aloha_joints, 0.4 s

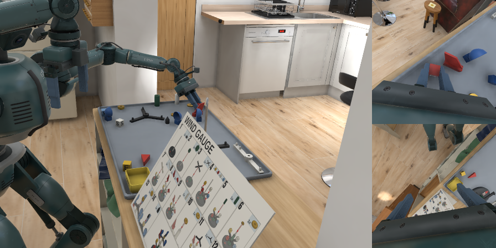R joints 153 35 -119 93 -41 101 -130, 377 -176 1140, 0 0 -100, 0 100 0, 110. L joints 112 85 -120 75 -61 46 -39, 518 570 858, 64 -19 -74, -28 -96 0, 23. Torso joints 268. Base. Camera 863 -897 1450, -24 88 -41, 96 28 4
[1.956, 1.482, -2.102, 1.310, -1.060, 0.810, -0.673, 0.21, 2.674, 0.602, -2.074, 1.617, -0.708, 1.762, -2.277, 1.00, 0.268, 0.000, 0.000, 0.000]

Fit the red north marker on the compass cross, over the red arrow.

[2.023, 1.463, -2.012, 1.309, -1.100, 0.973, -0.659, 0.00, 2.674, 0.602, -2.075, 1.616, -0.708, 1.762, -2.277, 1.00, 0.268, 0.000, 0.000, 0.000]
